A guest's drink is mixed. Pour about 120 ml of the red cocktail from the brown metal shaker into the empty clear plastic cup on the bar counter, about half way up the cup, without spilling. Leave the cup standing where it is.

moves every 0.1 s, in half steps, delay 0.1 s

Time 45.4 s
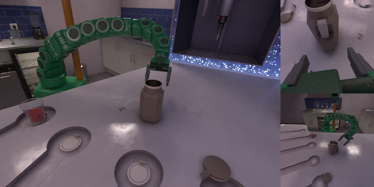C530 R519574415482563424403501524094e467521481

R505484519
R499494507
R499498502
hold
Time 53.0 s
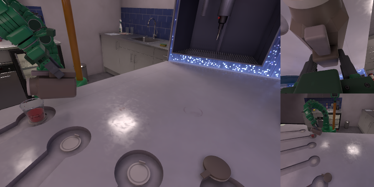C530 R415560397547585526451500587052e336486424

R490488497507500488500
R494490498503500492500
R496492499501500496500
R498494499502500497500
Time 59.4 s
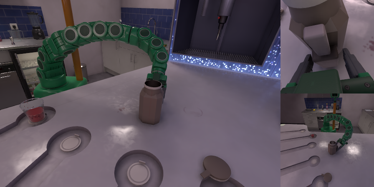C530 R514590395481564426403500524073e466527468

R501494506500500500521
R505482519
R510466539
R514450559
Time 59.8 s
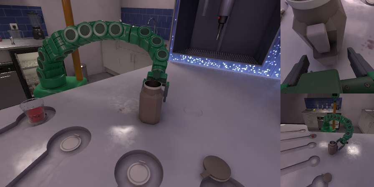C530 R515587398481564426403500524094e466526470

R517438572e505474549
R517438572e506476548
R518446562
R510462543
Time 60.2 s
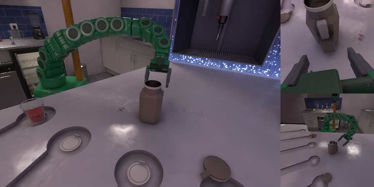C530 R518574413482564426403500524094e467520479

R506478525
hold
R500498503
hold
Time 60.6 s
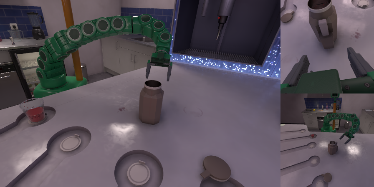C530 R520570417482564426403500524094e467519483

hold
hold
hold
hold
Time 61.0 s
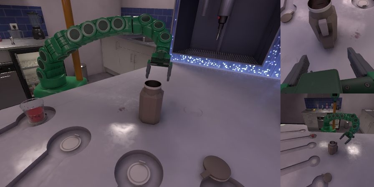C530 R520570418481564426403500524094e467520483

hold
hold
hold
hold
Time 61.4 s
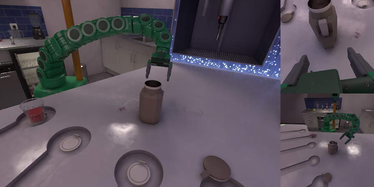C530 R520570418481564426403500524094e467520483

hold
hold
hold
hold
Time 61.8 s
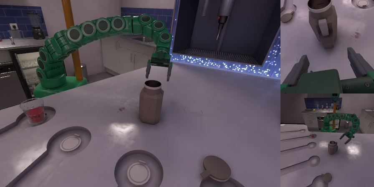C530 R520570418481564426403500524094e467520483

hold
hold
hold
hold
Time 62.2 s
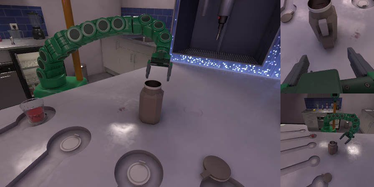C530 R520570418481564426403500524094e467520483

done
